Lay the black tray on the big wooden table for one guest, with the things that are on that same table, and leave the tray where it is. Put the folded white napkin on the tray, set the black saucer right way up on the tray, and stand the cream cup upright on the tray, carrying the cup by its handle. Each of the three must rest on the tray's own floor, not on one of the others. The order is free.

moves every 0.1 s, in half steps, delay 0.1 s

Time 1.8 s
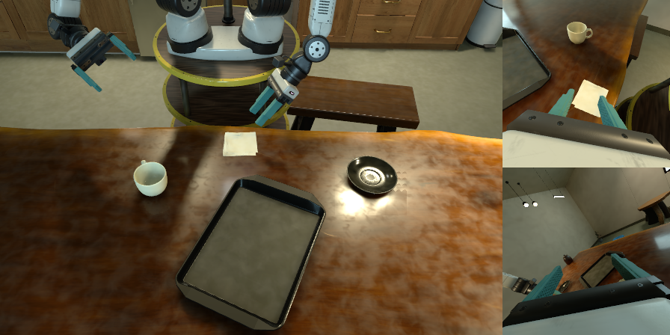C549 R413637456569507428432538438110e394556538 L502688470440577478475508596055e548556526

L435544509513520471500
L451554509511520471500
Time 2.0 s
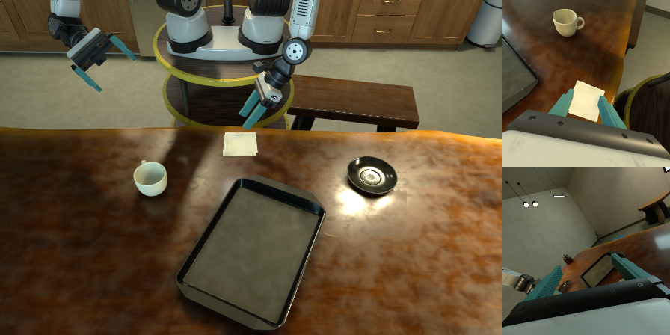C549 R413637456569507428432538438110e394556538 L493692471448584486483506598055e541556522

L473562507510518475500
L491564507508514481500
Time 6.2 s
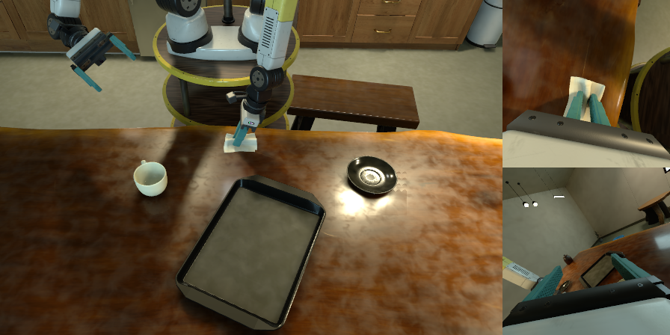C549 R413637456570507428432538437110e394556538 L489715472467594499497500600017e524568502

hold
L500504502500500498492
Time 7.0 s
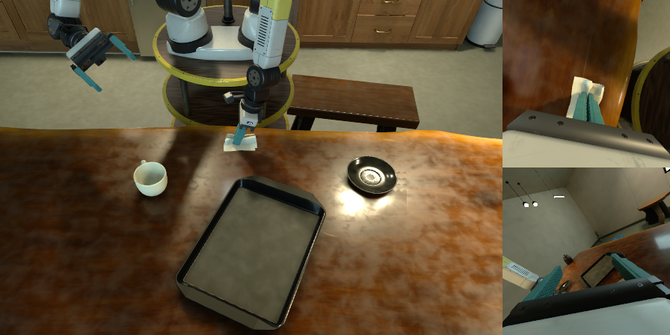C549 R413637456570507428432538437110e394556538 L489715472470595499497501600003e521568502

L500484504
L500466502
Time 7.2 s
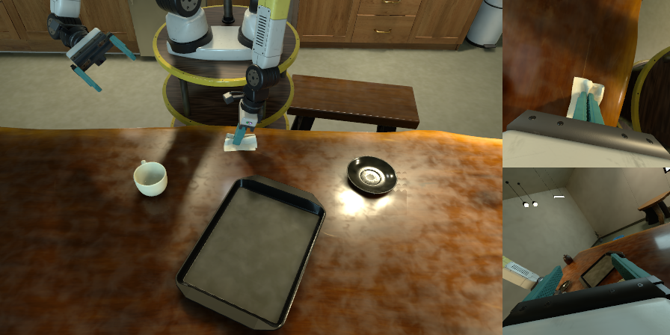C549 R413637456570507428432538437110e394556538 L489715472471596499497500600003e519567503

L504450500
L504440496
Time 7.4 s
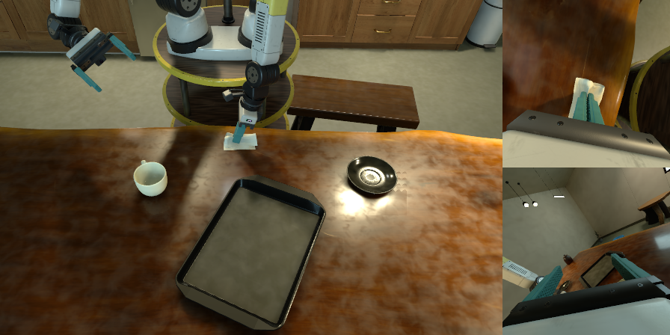C549 R413637456570507428432538437110e394556538 L489712472471596499497500600003e518565505

L503432494
L503434494
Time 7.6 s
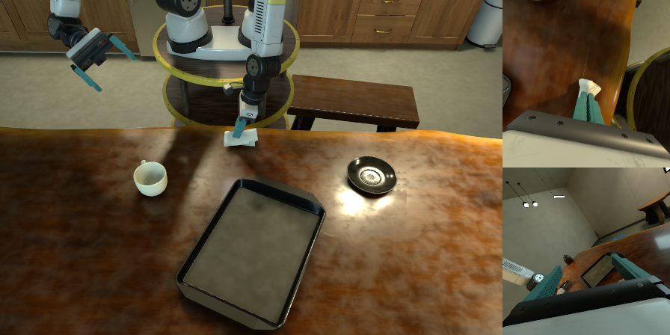C549 R413637456570507428432538437110e394556538 L489705472471596499497500600003e516561510

L503452494
L504472496
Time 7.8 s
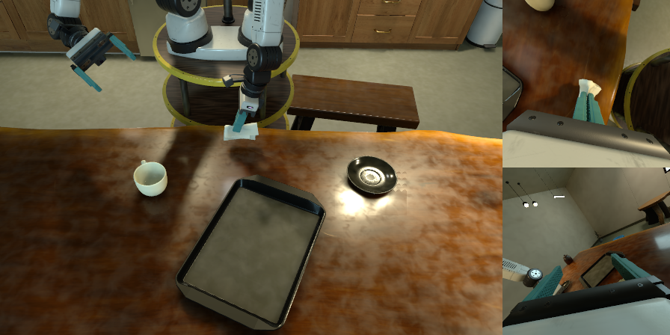C549 R413637456570507429432538437110e394556538 L489698471471596499497500600003e514556516

L504488500
L502494502
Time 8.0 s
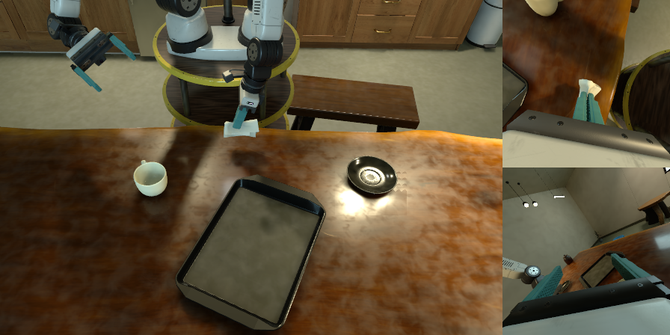C549 R413637456570507428432538437110e394556538 L489695470471596499497500600003e514555518

L500498502
hold
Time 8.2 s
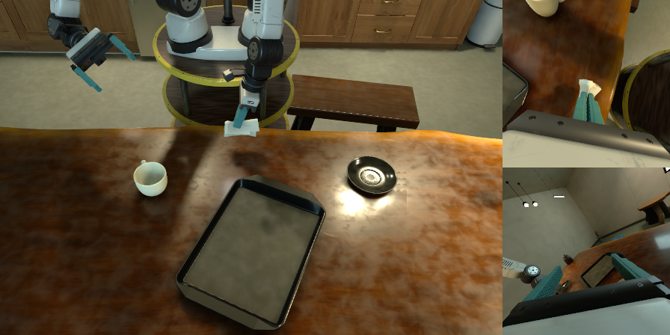C549 R413637456570507428432538437110e394556538 L490694470471596499497500600003e514555518

hold
L509492485498494500500
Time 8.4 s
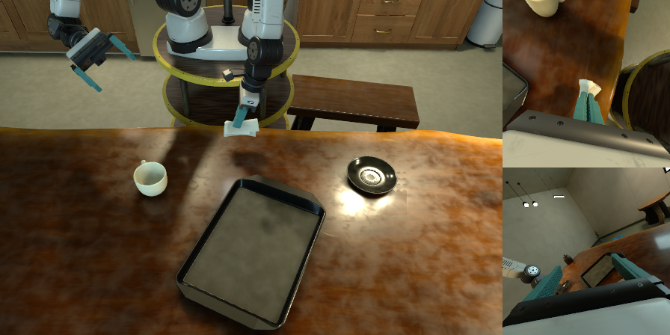C549 R413637456570507428432538437110e394556538 L489694470471596499497500600003e514555518

L516486464498488502500
L526480439496478504500
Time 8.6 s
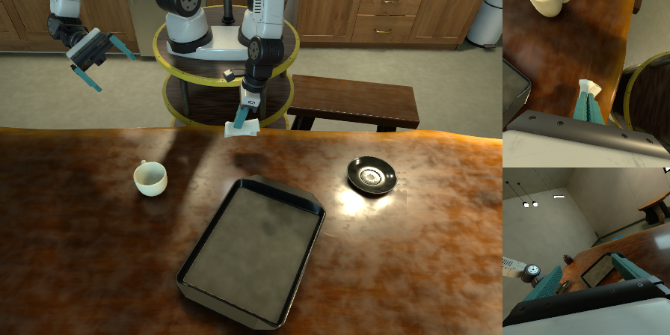C549 R413637456570507428432538437110e394556538 L490693468471596498494500600003e514555518

L536480416496470504500
L540482403495468507500
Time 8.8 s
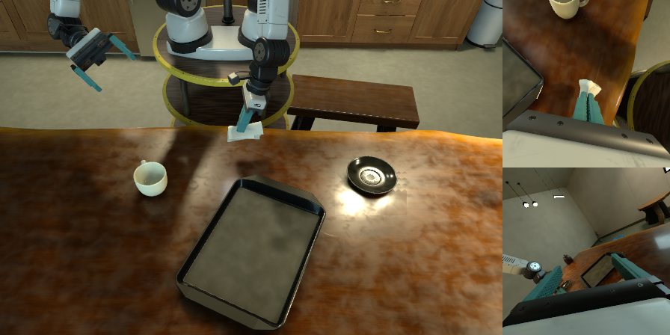C549 R413637456570507428432538437110e394556538 L493691460470595494485501599003e515555517

L542488399495466507500
L546492397495464507500
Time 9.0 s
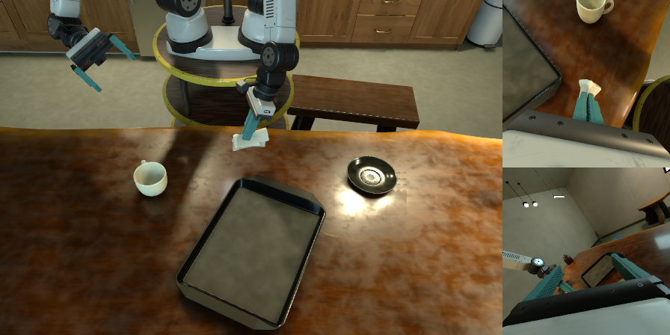C549 R413637456569507428432538438110e394556538 L498690449468594489473502596003e516557514

L546496397494464505500
L544498397494466505500
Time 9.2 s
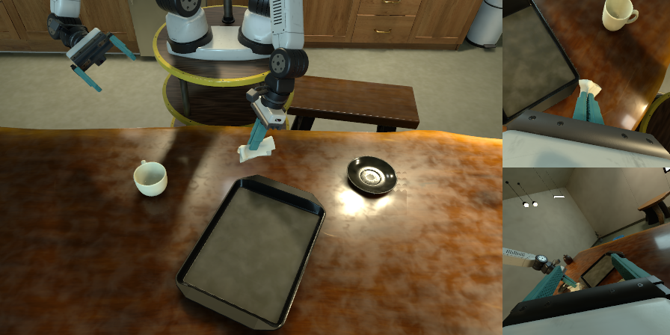C549 R413637456569507428432538438110e394556538 L503689437468593484460502591003e517560510

L544498399495464507500
L546496397493464507500
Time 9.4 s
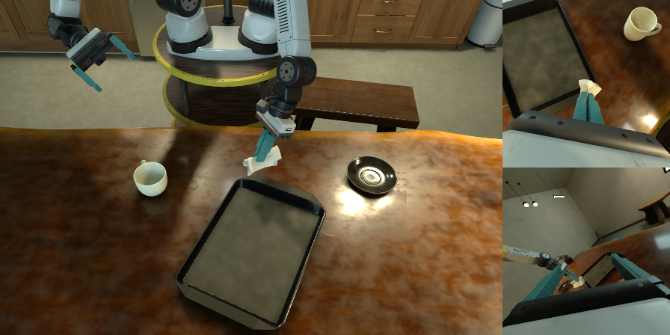C549 R413637456569507428432538438110e394556538 L507689426469593479448502586003e517564505

L546496397492464505500
L544500397494464505500
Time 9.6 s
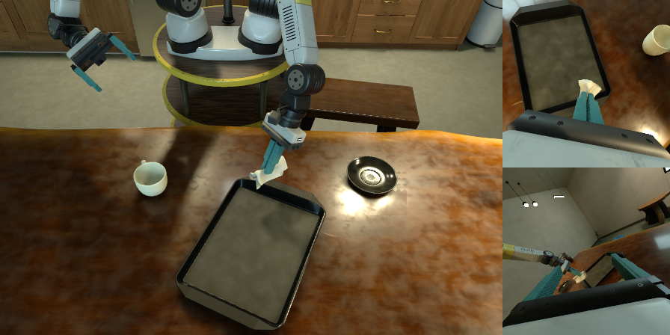C549 R413637456569507428432538438110e394556539 L513689414470591472437503578003e518569501

L544506401495464507500
L541520411495464507500
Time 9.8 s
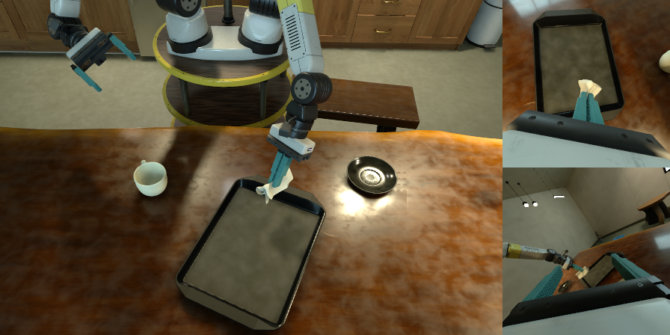C549 R413637456569507428432538438110e394556539 L517689403472590468427502568003e517574496

L535538426494462505500
L521562454494464505500
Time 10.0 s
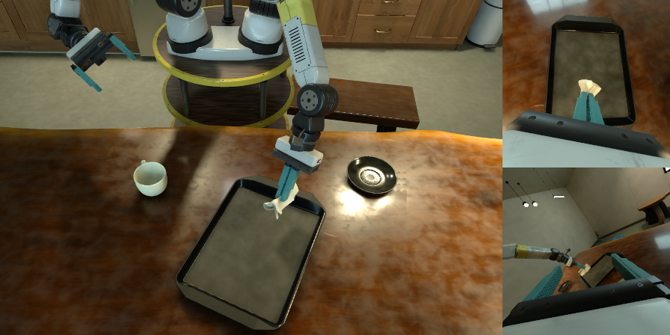C549 R413637456569507428432538438110e394556539 L522692393475589463418501558003e518581491

L512576479494470505500
L506572495494480503500
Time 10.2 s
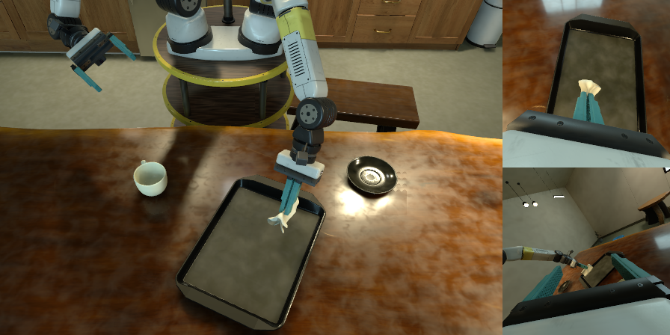C549 R413637456569507428432538438110e394556539 L523700389478588458412500547003e517587487

L502558502498490500500
L500542502
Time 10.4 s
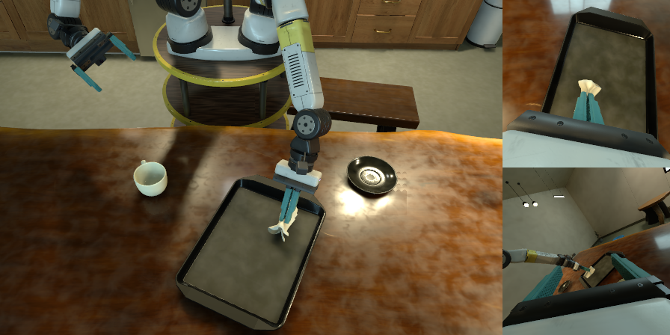C549 R413637456570507428432538437110e394556539 L524707389480587456409500541003e519590485

L500534502500500500540
L500518502498500500540
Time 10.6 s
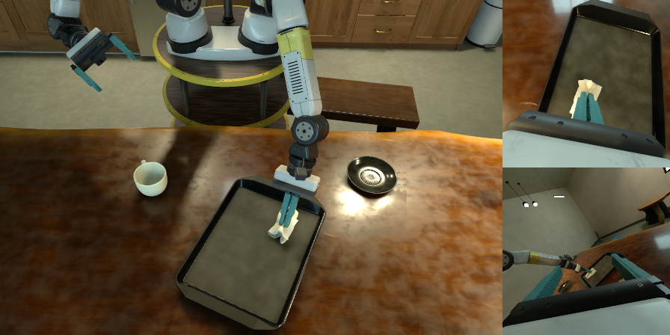C549 R413637456570507428432538437110e394556539 L524712388481588456409500541003e519593484

L502506504500500500540
L500502504500500500540
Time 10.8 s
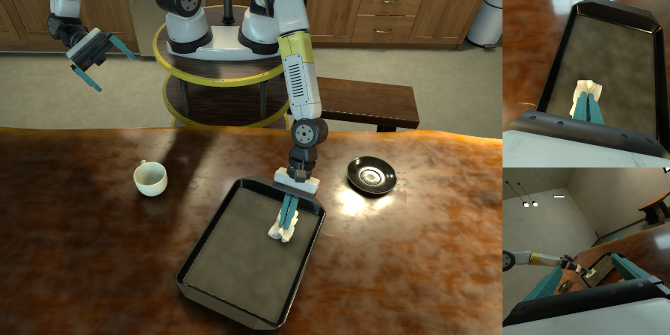C549 R413637456570507428432538437110e394556539 L524713388481587455409501541003e520595483

L500502504500500500540
L500498502500500500533
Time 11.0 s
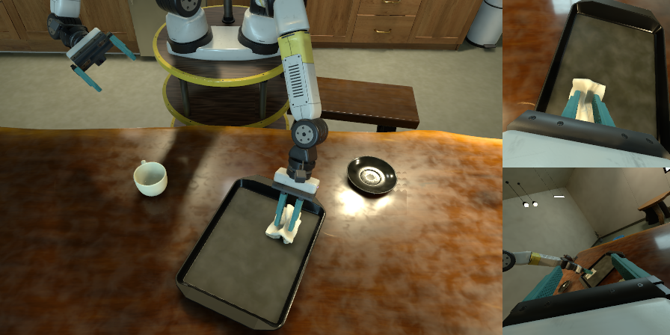C549 R413637456570507428432538437110e394556539 L524714389481587456409501541039e520595483

hold
L500498502
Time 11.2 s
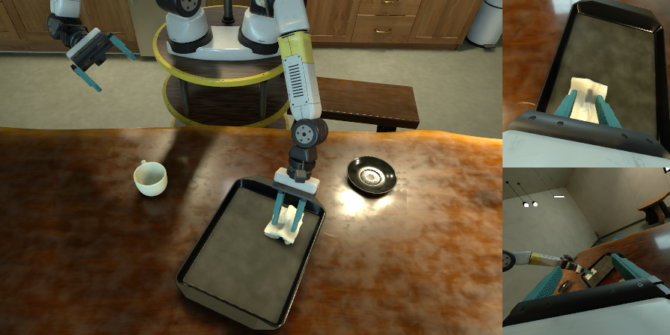C549 R413637456570507428432538437110e394556539 L524713388481587456409501541043e520595483

hold
hold
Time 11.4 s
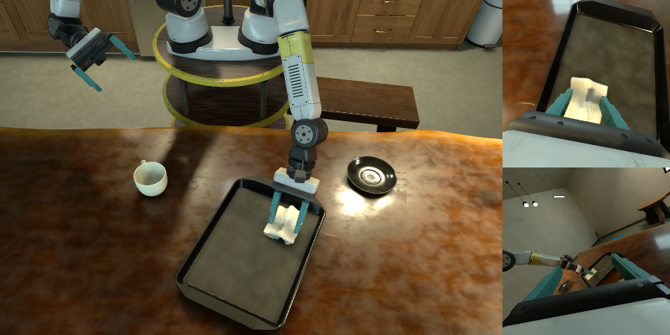C549 R413637456570507428432538437110e394556539 L524713389481588456409501541062e520595483

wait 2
L500482502
L500460502
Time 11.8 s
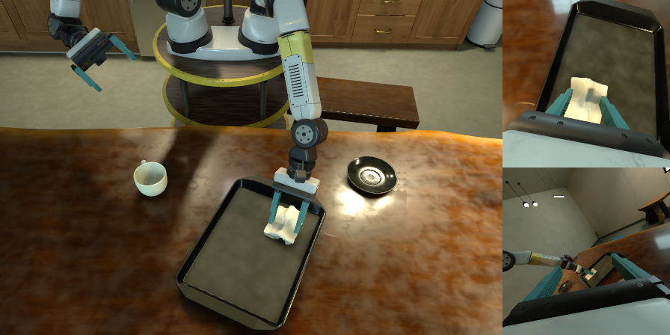C549 R413637456570507428432538437110e394556539 L524713389481588456409501541062e520595483

L502434502497502492500
L509420507494506482462
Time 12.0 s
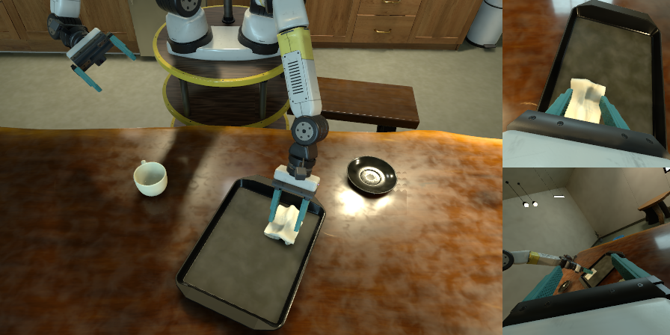C549 R413637456570507428432538437110e394556539 L524710389481588456409501541062e519592484

L523426530493508475500
L544444554493510471500
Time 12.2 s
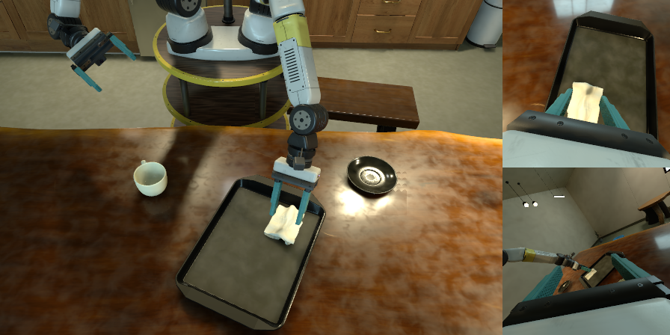C549 R413637456570507428432538437110e394556539 L524701389485588454410507543062e516586487

L557468571493510471500
L564488580493508473500
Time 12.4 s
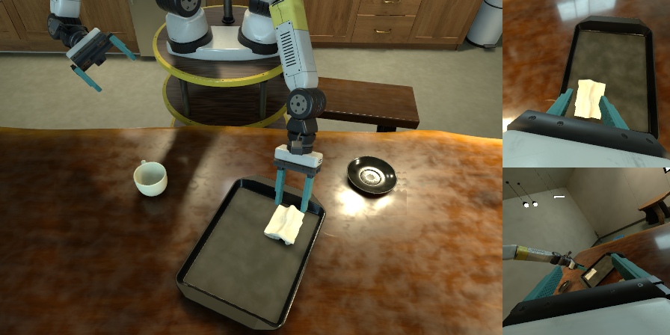C549 R413637456570507429432538437110e394556539 L529695394493587452413518546049e514578493

L567500584493508473500
L569502585493508473500
